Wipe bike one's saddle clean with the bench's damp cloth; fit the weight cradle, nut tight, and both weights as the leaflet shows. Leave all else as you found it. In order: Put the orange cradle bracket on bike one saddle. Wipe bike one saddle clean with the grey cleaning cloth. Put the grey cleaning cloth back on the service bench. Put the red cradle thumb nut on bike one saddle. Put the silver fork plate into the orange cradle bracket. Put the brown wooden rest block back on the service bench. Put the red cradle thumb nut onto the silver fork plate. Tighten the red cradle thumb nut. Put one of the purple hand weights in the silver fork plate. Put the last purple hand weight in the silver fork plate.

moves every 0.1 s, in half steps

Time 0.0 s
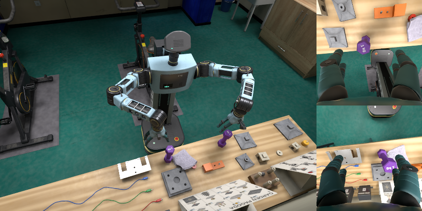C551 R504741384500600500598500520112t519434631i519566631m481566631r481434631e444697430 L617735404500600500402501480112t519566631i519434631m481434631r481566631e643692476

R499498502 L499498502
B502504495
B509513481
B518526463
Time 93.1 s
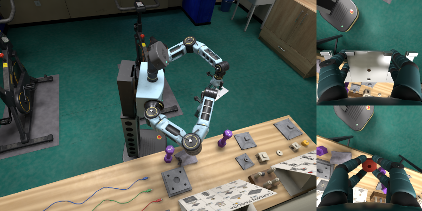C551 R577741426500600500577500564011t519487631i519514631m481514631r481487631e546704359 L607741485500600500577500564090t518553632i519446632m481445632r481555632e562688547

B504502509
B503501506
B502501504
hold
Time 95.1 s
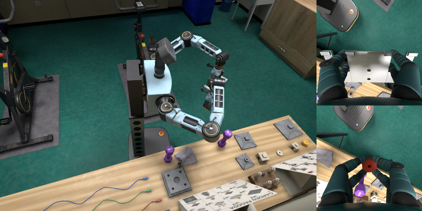C551 R593741448500600500566500575011t519487631i519514631m481514631r481487631e574704376 L613741511500600500565500576090t518553632i519446632m481445632r481555632e558688565

B503502506
B502501504
hold
hold
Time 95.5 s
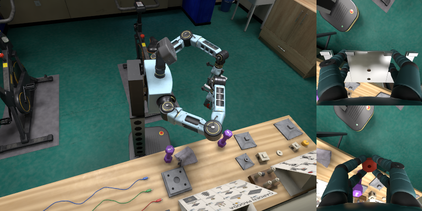C551 R594741450500600500565500576011t519487631i519514631m481514631r481487631e576704378 L613741513500600500564500576090t518553632i519446632m481445632r481555632e558688566

B501501502
B501501504
B502501505
B503501506
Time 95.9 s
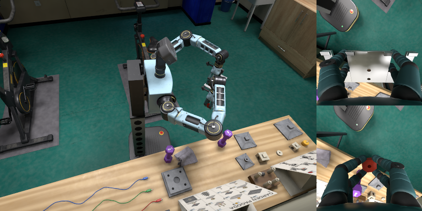C551 R595741451500600500564500577011t519487631i519514631m481514631r481487631e577704379 L613741514500600500564500577090t518553632i519446632m481445632r481555632e557688567

B504502507
B504502508
B504502509
B505503510
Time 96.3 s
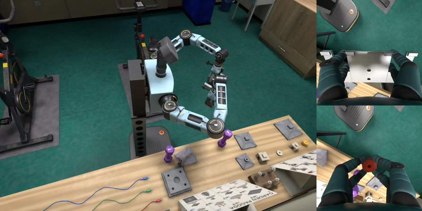C551 R597741454500600500562500578011t519487631i519514631m481514631r481487631e580704382 L614741518500600500562500578090t518553632i519446632m481445632r481555632e557688570

B505503511
B506503512
B506503514
B507504515
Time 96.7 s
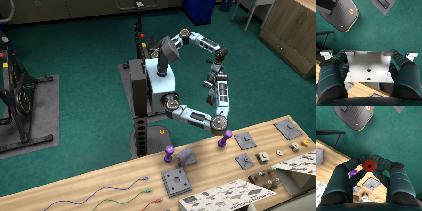C551 R599741460500600500560500580011t519487631i519514631m481514631r481487631e586704386 L614741523500600500559500581090t518553632i519446632m481445632r481555632e556688573

B507504515
B507504515
B507504516
B508504517
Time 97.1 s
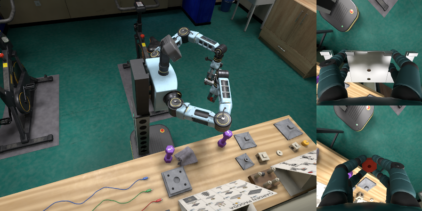C551 R603741466500600500556500583011t519487631i519514631m481514631r481487631e592704393 L614741531500600500556500583090t518553632i519446632m481445632r481555632e554688578

B508504518
B508504518
B508505518
B509505518
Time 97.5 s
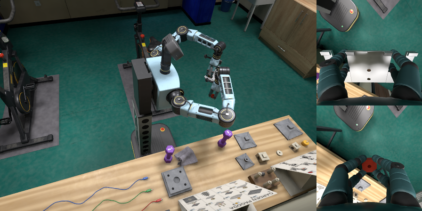C551 R606741474500600500552500586011t519487631i519514631m481514631r481487631e599704400 L614741539500600500551500586090t518553632i519446632m481445632r481555632e551688583

B509505519
B509505519
B509505519
B509504519
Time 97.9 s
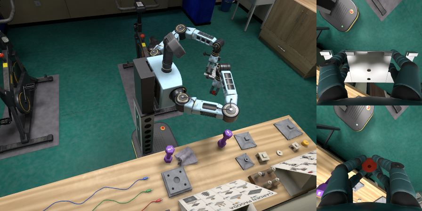C551 R609741483500600500547500588011t519487631i519514631m481514631r481487631e606704408 L614741548500600500547500589090t518553632i519446632m481445632r481555632e549688589

B509504519
B508505518
B508505518
B508505518
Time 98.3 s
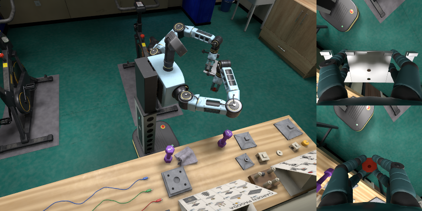C551 R611741491500600500542500591011t519487631i519514631m481514631r481487631e613704417 L613741557500600500542500591090t518553632i519446632m481445632r481555632e545688594

B508504518
B508504517
B508504516
B508504516
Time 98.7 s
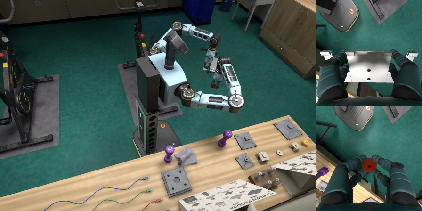C551 R613741499500600500538500593011t519487631i519514631m481514631r481487631e618704425 L612741565500600500537500593090t518553632i519446632m481445632r481555632e542688598

B507504515
B506504514
B506503513
B506503513
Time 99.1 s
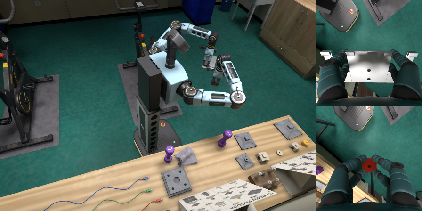C551 R615741506500600500534500594011t519487631i519514631m481514631r481487631e623704432 L610741571500600500533500594090t518553632i519446632m481445632r481555632e540688602

B506503512
B505503511
B504502510
B504502508
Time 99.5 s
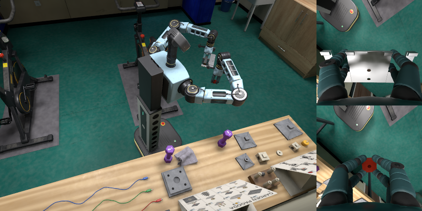C551 R616741512500600500531500595011t519487631i519514631m481514631r481487631e626704438 L609741577500600500530500595090t518553632i519446632m481445632r481555632e537688605

B504502507
B503501506
B502501505
B502501504
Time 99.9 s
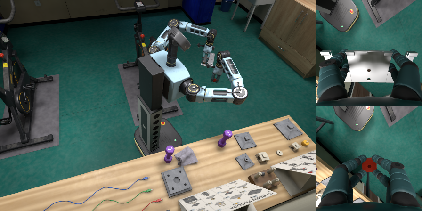C551 R616741514500600500529500596011t519487631i519514631m481514631r481487631e628704441 L608741579500600500528500596090t518553632i519446632m481445632r481555632e536688606

hold
B500500501
B500500501
Li500538498 B501501503
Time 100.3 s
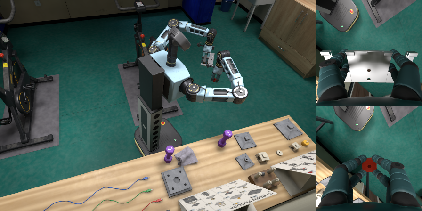C551 R616741515500600500528500596011t519487631i519514631m481514631r481487631e628704442 L608741580500600500528500596090t518553632i519446632m481445632r481555632e536688607

B503502506
B504502508
B505502511
B506503513
